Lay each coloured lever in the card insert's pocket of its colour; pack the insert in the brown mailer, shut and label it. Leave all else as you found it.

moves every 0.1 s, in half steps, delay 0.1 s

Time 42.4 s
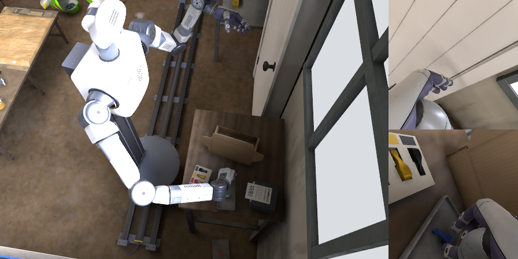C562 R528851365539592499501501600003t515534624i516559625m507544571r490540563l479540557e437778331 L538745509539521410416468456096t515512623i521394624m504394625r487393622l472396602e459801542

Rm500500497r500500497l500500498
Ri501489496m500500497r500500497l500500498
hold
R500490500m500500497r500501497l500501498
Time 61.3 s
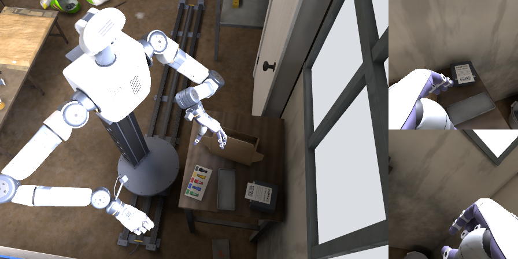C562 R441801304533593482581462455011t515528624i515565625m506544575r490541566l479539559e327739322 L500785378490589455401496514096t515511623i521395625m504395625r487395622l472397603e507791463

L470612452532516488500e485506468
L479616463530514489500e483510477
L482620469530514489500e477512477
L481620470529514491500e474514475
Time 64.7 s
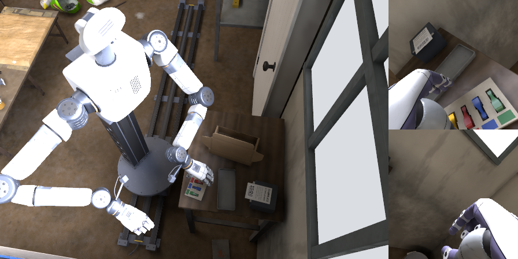C562 R442801304533593481581462455011t515528624i515565625m506544575r490541566l479539559e328737321 L491842363500600500406500535096t515511623i521396625m504395625r487395622l472397603e495797451

Re500498500
Re505486497 Le500502500
hold
Re507480495 Le501502498
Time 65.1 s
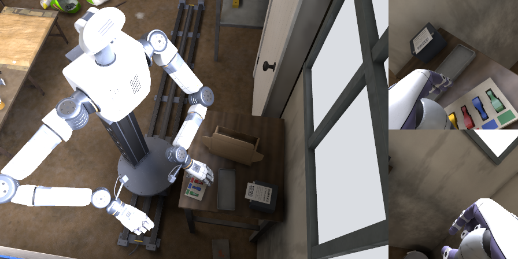C562 R441802305533593482581463455011t515528624i515565625m506544575r490541566l479539559e329736321 L491842363500600500406500535096t515511623i521396625m504395625r487395622l472397603e495797451

hold
hold
hold
hold
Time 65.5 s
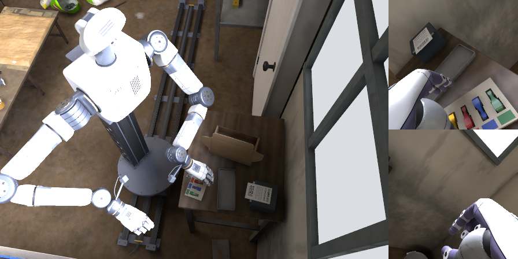C562 R441801304533593482581462455011t515528624i515565625m506544575r490541566l479539559e329734320 L491842363500600500406500535096t515511623i521396625m504395625r487395622l472397603e495797451

hold
L498518499
L498536499
L498542499499500502500
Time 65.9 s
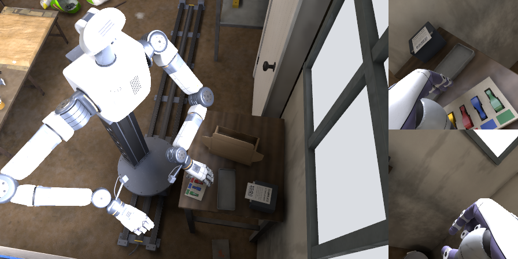C562 R441801305533593482581462455011t515528624i515565625m506544575r490541566l479539559e329734320 L491845363500600500406500535096t515511623i521396625m504395625r487395622l472397603e494798451

L498536499
L499532502
L500526500
L500516500
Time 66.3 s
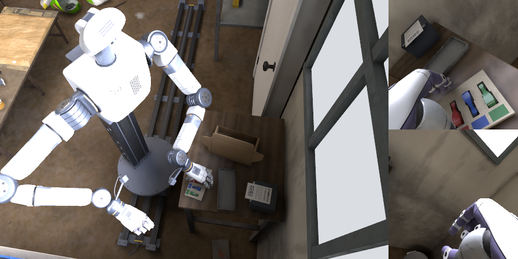C562 R441801305533593482581462455011t515528624i515565625m506544575r490541566l479539559e329734320 L491852363500600500406500535096t515511623i521396625m504395625r487395622l472397603e492800452

hold
hold
hold
Lt500493501i500507501m500505500r500505500l500502501
hold
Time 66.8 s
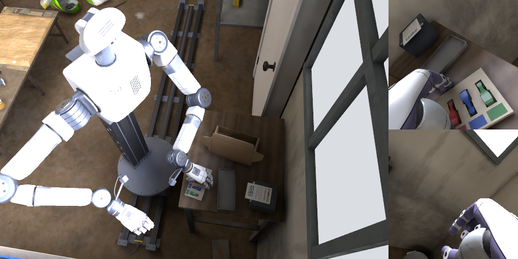C562 R441801305533593482581462455011t515528624i515565625m506544575r490541566l479539559e329734320 L490853363500600500406500535096t515509623i521398625m504396625r488396622l472397603e492800452

Li500506500m500505500r500505500
Li500504500m500505500r500505500
Li500504500m500505500r500505500
Lt500502500i500499500m500505500r500505500l500497498
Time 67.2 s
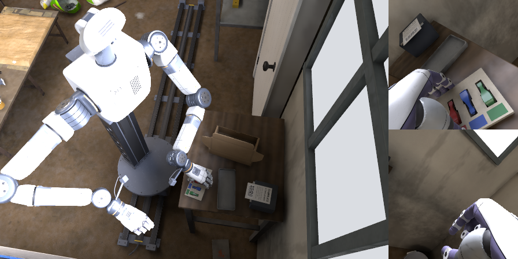C562 R441801304533593482581462455011t515528624i515565625m506544575r490541566l479539559e329734320 L491853363500600500406500535085t515504625i521404625m504403625r488403622l472399604e492800452

Lt500504499m500505500r500505500
Lt500501500i500502500m500501500r500505500
Lt500494502i500506501m500501500
Lt500486503i500510501m500503500
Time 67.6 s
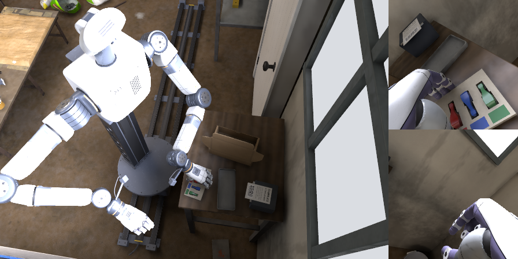C562 R441801304533593482581462455011t515528624i515565625m506544575r490541566l479539559e329734320 L491853363500600500406500535085t515506625i521406626m504406625r488408621l472396602e492800452

Lt500485502
Li500507500r500503500
Lm500503500
hold
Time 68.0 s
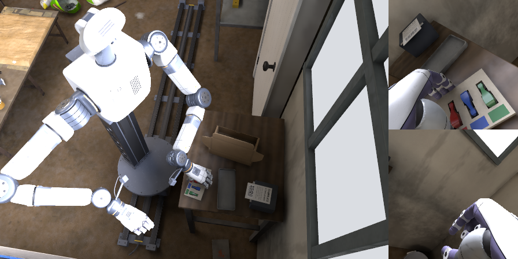C562 R441801304533593482581462455011t515528624i515565625m506544575r490541566l479539559e329734320 L490853363500600500406500535082t515504625i521407625m504407625r487408621l472396602e492800452

hold
L500482500e511490496
L503460500500502500500
L510436498500510500500
L513420498500520500500
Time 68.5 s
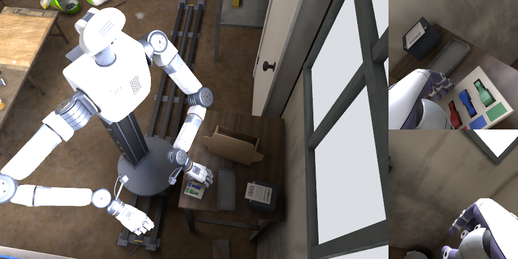C562 R442801304533593482581462455011t515528624i515565625m506544575r490541566l479539559e329734320 L491846363500600500407500538082t515503625i521407625m504406625r488410621l472396602e495798452

L520400496500530500500i499508501m500504500r500502500
L524386497500536500500e557450510
L527380497500538500500e560442510
L527380497500538500500e556440509
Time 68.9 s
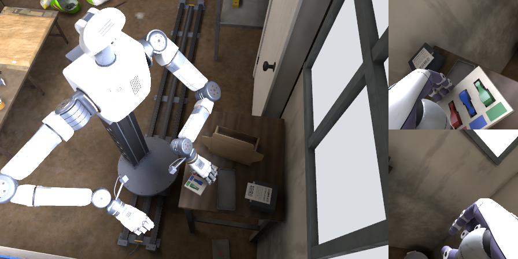C562 R441801304533593482581462455011t515528624i515565625m506544575r490541566l479539559e329734320 L496823362500600499419500559082t515503625i521407626m504406625r487411621l472396602e506788454

L527380497500540500500e550438507
L525380495500540500500e546438505
L525380495500538500500e543436503
L527382500500538500500
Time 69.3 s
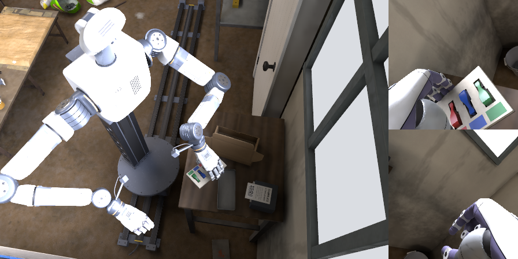C562 R441801304533593482581462455011t515528624i515565625m506544575r490541566l479539559e329734320 L501798362500600500439501579082t515503625i521407626m504406625r487411621l472396602e516775456

L535390515500542500500
R500498500 L542410537502546501500
L554442569500546500500
L559476594499546502500
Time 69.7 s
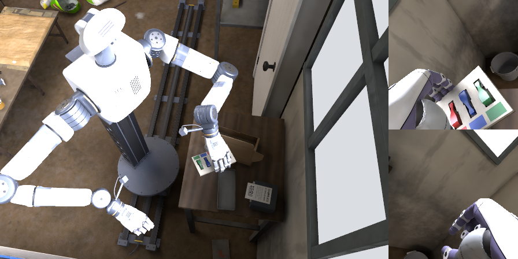C562 R441801304533593482581462455011t515528624i515565625m506544575r490541566l479539559e329734321 L510779369500600500468500595082t515503625i521407626m504406625r487411621l472396602e524765465

L561496607500544500500
L561500609500542500500
L561498607500542500500
L559498605502542501500
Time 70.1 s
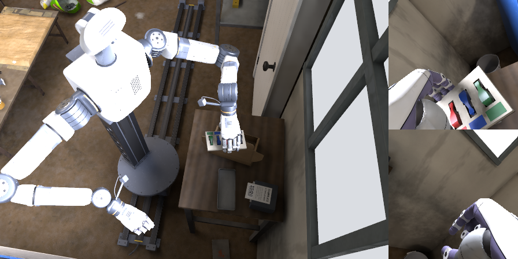C562 R442801305533593482581462455011t515528624i515565625m506544575r490541566l479539559e329734321 L523779391500600499499501600082t515503625i521407626m504406625r487411621l472396602e525763491

L559498605502544501500
L558504601500542500500
L549534583500536500500
L535568560501528498500
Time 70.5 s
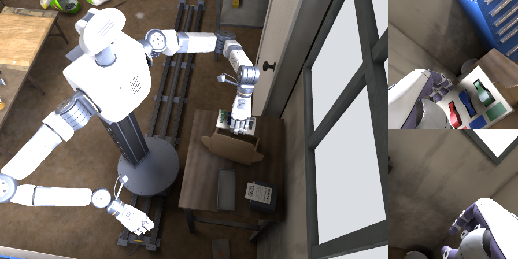C562 R442801305533593482581462455011t515528624i515565625m506544575r490541566l479539559e329734321 L535781412500600499528501596082t515503625i521407626m504406625r487411621l472396602e522760508

L516598527
L503612503e484528512
L497622492502500501500t499488502i501509501e485534502
L497622492
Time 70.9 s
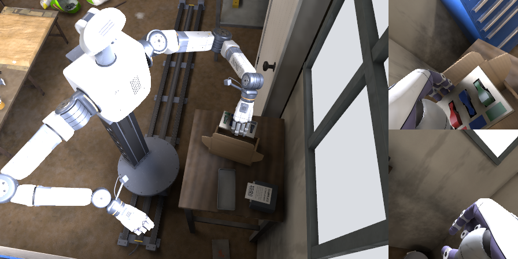C562 R441801304533593482581462455011t515528624i515565625m506544575r490541566l479539559e329734321 L537804415500600500534500594082t515504625i521407626m504406625r487411621l472396602e518766512

L497622492
L497616492
L495596493
L497570495
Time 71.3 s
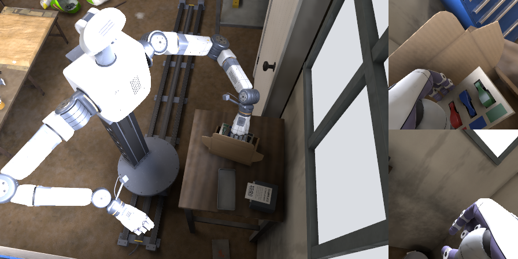C562 R442801304533593482581463455011t515528624i515565625m506544575r490541566l479539559e329734320 L536828413499600500534500594082t514504625i522407626m504406625r488411621l472396602e514775509

L497538497
hold
L500498500
Lt501488502i499508501r500501500
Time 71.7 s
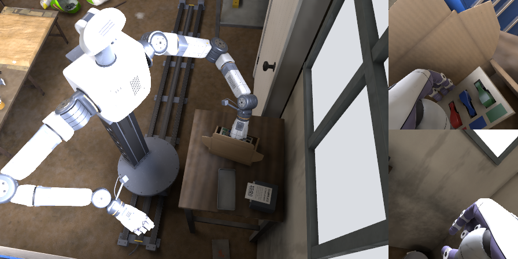C562 R442801304533593482581462455011t515528624i515565625m506544575r490541566l479539559e329734320 L536833413500600500534500594082t514504625i522407626m504406625r488411621l472396602e513777509

hold
hold
L502518501500502500500
L502540501
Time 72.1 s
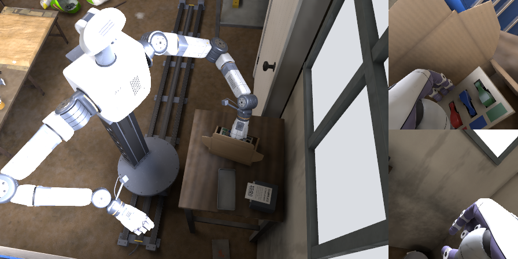C562 R441801304533593482581462455011t515528624i515565625m506544575r490541566l479539559e329734320 L536834413500600500534500594082t515504625i521407626m504406625r487412621l472396602e513778508

L502560501
L501562498
L500556500
L500542500
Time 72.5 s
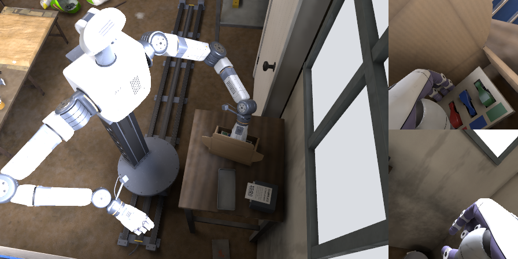C562 R442801304533593482581463455011t515528624i515565625m506544575r490541566l479539559e329734320 L536847413499600500534500594082t515504625i521407626m504406625r487412621l472396602e511783505

L500530500
L500522500
hold
L500504500
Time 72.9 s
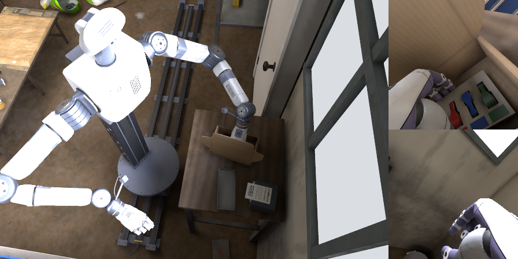C562 R441801305533593482581462455011t515528624i515565625m506544575r490541566l479539559e329734320 L536851413500600499534501594082t515504625i521407626m504407625r488412621l472396602e510785504

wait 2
Lt500494501i500504500m500502500
Lt500499500i500500501m500500501
Lt500502500i500498500m500498500r500498500
Lt500502500i500497500m500497500r500496500
Lt500502500l500501500
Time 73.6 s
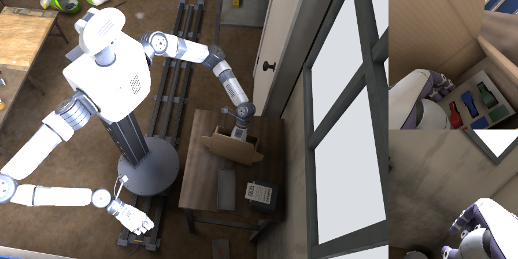C562 R441801305533593482581462455011t515528624i515565625m506544575r490541566l479539559e329734320 L536851413500600499534501594085t515506625i521405626m504405626r488412621l472396602e510785504

Lt500499500l500503502
Lt500497501
hold
hold
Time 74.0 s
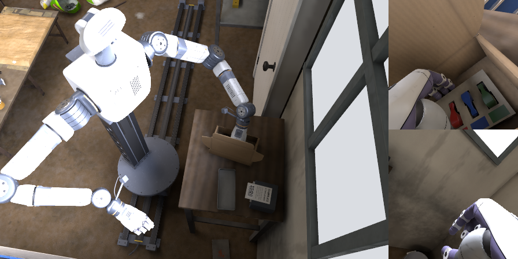C562 R441801304533593482581462455011t515528624i515565625m506544575r490541566l479539559e329734320 L536852413500600499534501594087t515505625i521404626m504404626r488408621l472398604e510785504

hold
L500486500t500498500
L500458500
L502428501e517466520
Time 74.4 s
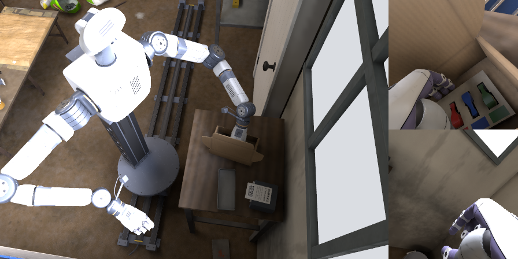C562 R442801304533593482581462455011t515528624i515565625m506544575r490541566l479539559e329734320 L536848413500600500534500594084t515503625i521404626m504404626r488408621l472399604e510783505

L500408506t500502500i500497500m500495500r500491500
L502408510t500504500i500496500
L505422515t500504499i500497499r500492500
L505448512
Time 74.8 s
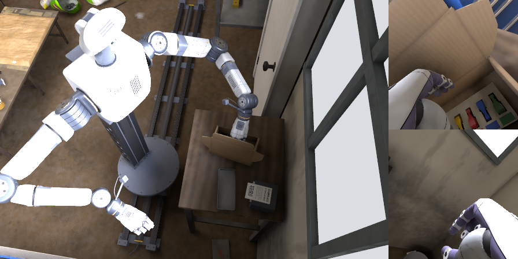C562 R441801304533593482581462455011t515528624i515565625m506544575r490541566l479539559e329734321 L537830415500600500534500594092t515506625i521399626m504399626r488399621l472399604e514775510

L502476507i500499500
Lt500501500
hold
hold
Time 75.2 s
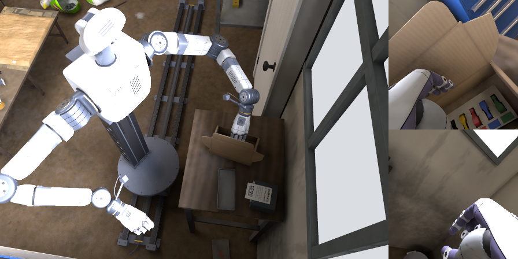C562 R441801304533593482581462455011t515528624i515565625m506544575r490541566l479539559e329734321 L537827416500600500534500594094t515508624i521400626m504399626r488398621l472399604e514774511

Rt505502500i499504501m500500501
Rt527513497i499525501m499501514r500499507l500500501
Rt546532485i502552492m497530546r499507532l500500514
Rt544548469i506562479m496582542r495547553l492521540
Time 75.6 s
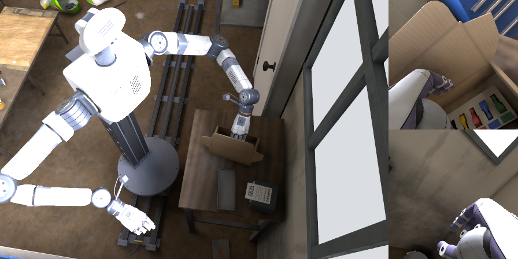C562 R441801304533593482581462455013t543541621i515592626m505547597r490539578l479538564e329734321 L537827416500600500534500594094t515508624i521400626m504399626r488398621l472399604e514774511

Rt520556458i510549474m498600512r493592532l483564536
Rt495546463i509524482m501572484r494590500l478579509
Rt490525479m502529483r498552481l489559485
Rt493507495i501498502m501506495r500515489l497524485
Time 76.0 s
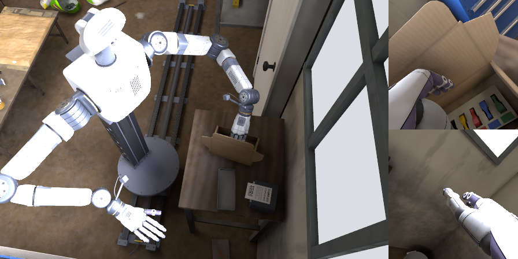C562 R441801304533593482581462455027t561601575i525639601m504647608r483636606l459615592e329734320 L537827416500600500534500594094t515508624i521400626m504399626r488398621l472399604e514774511

Rt499492506i494476518m500479513r501494504l501505496
Rt494478513i491443527m500431515r502456517l502483511
Rt483465512i493423519m501404481r505414497l511439512
Rt470458501i499433504m502426454r506417459l517423482
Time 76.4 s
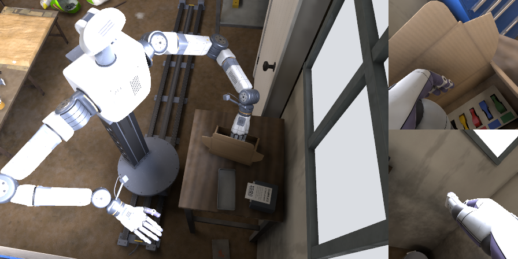C562 R441801304533593482581462455000t552581588i516585628m504575620r485587620l464595602e329734321 L537827416500600500534500594094t515508624i521400626m504399626r488398621l472399604e514774511

Rt471465493i501464497m502468456r505453447l514443462
Rt481478495i501489497l510481463
Rt491490496i500497499m500499493l503498483
Rt495498497m500500497r500500497
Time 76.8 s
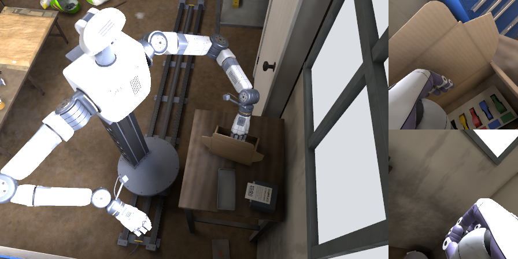C562 R441801304533593482581462455000t524545584i518549625m506543576r490541567l478539562e329734321 L537827416500600500534500594094t515508624i521400626m504399626r488398621l472399604e514774511

Rt497499498l500500498 L497488500500500497500t500488500i500508499m500511499r500513500l500505503
Rt499500498 L487466502500500494500
Rt499500498 L478436504497500492500t500490500i500508499m500512500r500512500l501506503
L468412506495500488500t500491499i500510499m500512500r500512500l501508503
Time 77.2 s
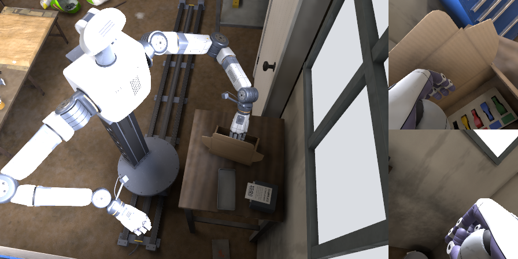C562 R442801304533593482581462455000t521544581i518547624m506543574r490541566l478539560e329734321 L535820416503600499534500594072t515496625i521409625m504410625r488411621l472404607e514771514

L464400508496500486500t500489500i500512500m500512500r500512500l501509503
L462394507496500486500t500489500i500512500m500512500r500511500l500510501
L460396503496500486500t500490500i500505500m500505500r500505500l500513500
L460398497496500486500t500498500i500505500m500504500r500503500
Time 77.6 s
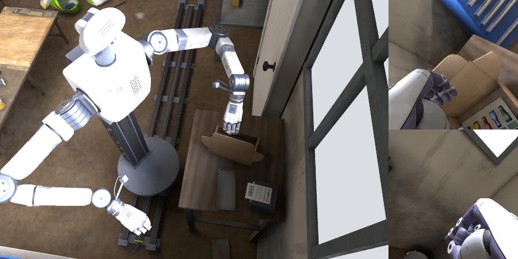C562 R441801304533593482581462455000t521544581i518547624m506543574r490541566l478539560e329734321 L527798417514599496534499594046t515484625i521422625m504424625r488424621l473418609e515763520

L457424473498500490500t500498500i500504500
L457464436498500496500i500502500m500501500e525516435
L463498417498502499500t500493499i500503500m500502500
L474510427t500498500i500501500m500501500
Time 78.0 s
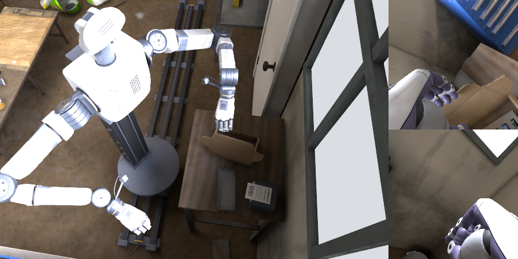C562 R441801305533593482581462455000t521544580i518547624m506543574r490541566l478539560e329734320 L519788407519598494534499594040t515481624i521426625m504426625r488425621l473423609e520764509

L483508453t500493499i500505500m500502500
L492502482t500502500i500499500m500499500
L498500499
hold
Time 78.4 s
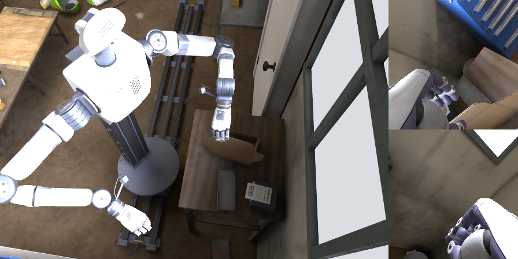C562 R441801304533593482581462455000t521544580i518547624m506543574r490541566l478539560e329734320 L516789401519598494535499594038t515479624i521427625m504426625r488425621l473423609e521767503

hold
L501500498
hold
L501500498
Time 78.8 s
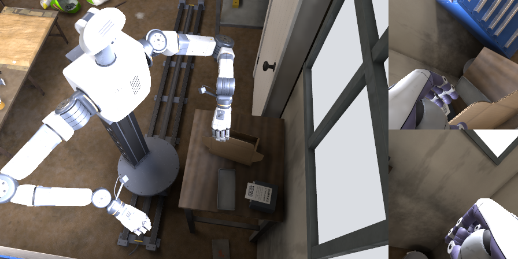C562 R442801304533593482581463455000t521544580i518547624m506543574r490541566l478539560e329734320 L517789401519598494535499594040t515480624i521426625m504426625r488425621l473423609e521767503

hold
hold
hold
hold
R500502500
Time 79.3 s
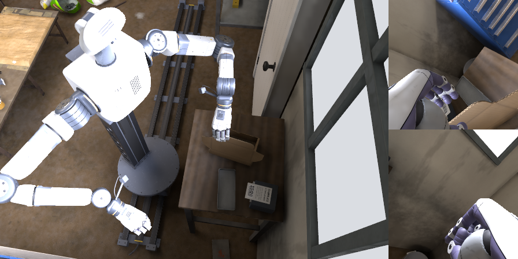C562 R442801304533593482581462455000t521544580i518547624m506543574r490541566l478539560e329734320 L517789401519598494535499594040t515480624i521426625m504426625r488425621l473423609e521767503

R502504501499498502500
R506506502495498503500
R510510504492496506500
R515514508489494506500
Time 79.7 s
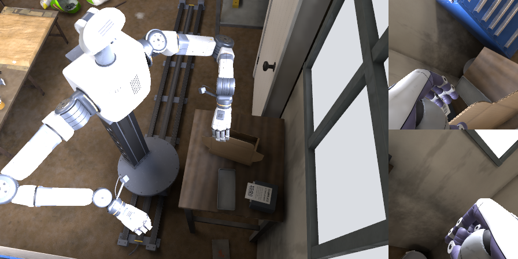C562 R442803305531593479583463458000t521544580i518547624m506543574r490541566l478539560e332732319 L517789401519598494535499594040t515480624i521426625m504426625r488425621l473423609e521767503

R519518511488492508500e534496479
R527522518485492508500e545502476
R533524526485490505500e552504474
R541526536485486502500e561508473
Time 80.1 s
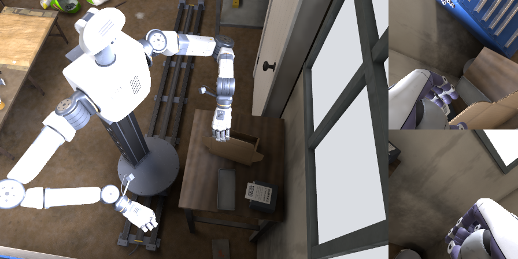C562 R448807308528592471587463467000t521544580i518547624m506543574r490541566l478539560e341732314 L517789401519598494535499594040t515480624i521426625m504426625r488425621l473423609e521767503

R549528548487484499500e566516473
R555530562490484496500e574530477 Le500502500
R559530575492484493500e577544482
R560530590495484488500e577552485
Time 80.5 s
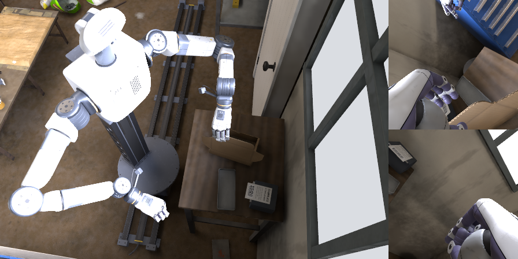C562 R459813320533589468589460480000t521544580i518547624m506543574r490541566l478539560e356738309 L517789401519598494535499594040t515480624i521426625m504426625r488425621l473423609e521767503

R559526600499484483500e575564494
R557522608504484480500e568572501
R554516614508488478500e564580508
R547510616513490476500e561586519
